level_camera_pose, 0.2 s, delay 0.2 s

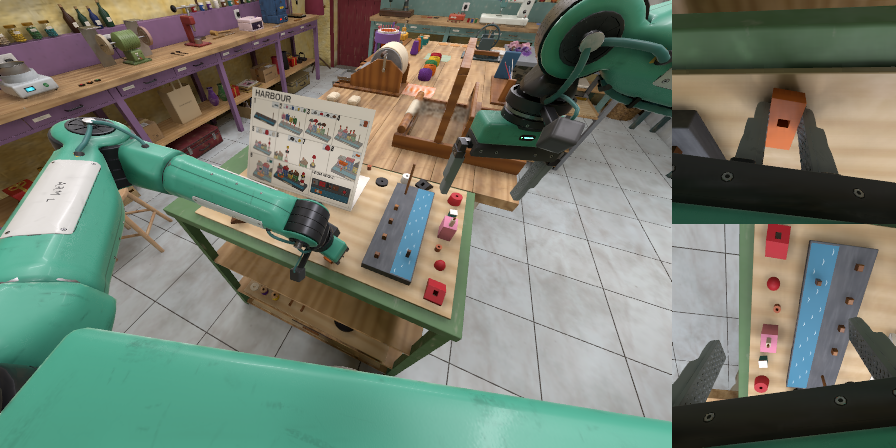R 252 257 297, 0 100 0, -99 0 14, 110. L -10 515 331, 21 94 28, -79 0 61, 25. Base. Camera 541, 0 76 65, 100 0 0
R563564324500600500401500514110 L497629333521594528421500561025 B500500500

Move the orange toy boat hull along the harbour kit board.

L497630333521594528421500561036
